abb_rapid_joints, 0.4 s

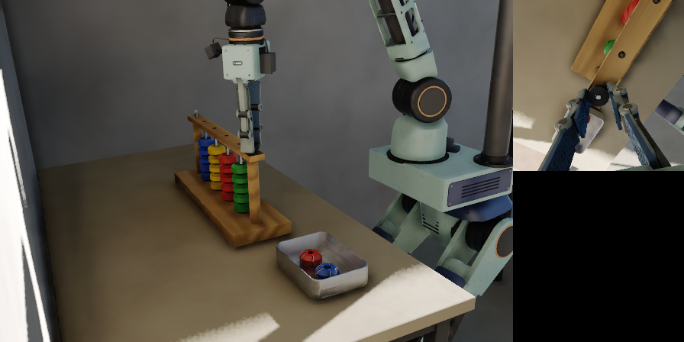R joints 14 18 27 90 -8 74 -121, 509 60 209, 1 0 -100, -71 -70 -1, 28. Torso joints 244. Base. Camera 892 929 484, -39 -86 -34, -90 43 -5
MoveAbsJ [14.2,18.0,27.0,89.8,-8.4,73.8,-120.6], vmax, fine, tool0;
g_MoveTo 28.1;
Set_torso [243.6];
Set_base [0.0,0.0,0.0];

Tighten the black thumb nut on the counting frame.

MoveAbsJ [7.8,17.2,18.8,89.8,-5.7,73.6,-71.7], vmax, fine, tool0;
g_MoveTo 18.4;
Set_base [0.1,0.0,0.0];
